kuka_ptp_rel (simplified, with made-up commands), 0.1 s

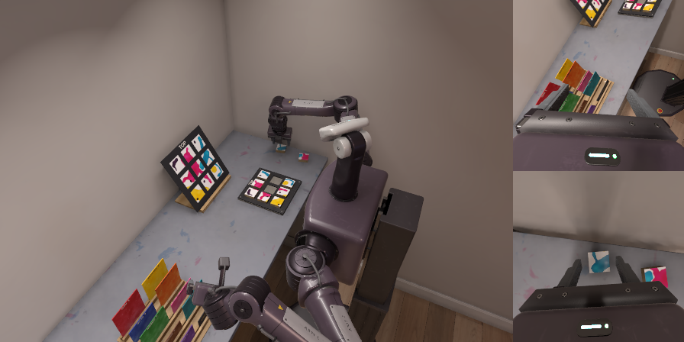R joints 106 71 -116 81 -79 -17 -2, 487 -571 52, 8 -40 -91, -98 -21 0, 64. L joints 86 137 -51 138 -65 52 -132, 284 351 287, 49 -47 -73, -86 -40 -32, 110. Torso joints 703. Base. Camera -65 734 1180, 34 -65 -68, -89 -45 -3

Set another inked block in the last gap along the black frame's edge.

R: PTP_REL {A1 -0.52, A2 -0.07, A3 -0.09, A4 -0.18, A5 0.62, A6 -0.02, A7 -0.05}
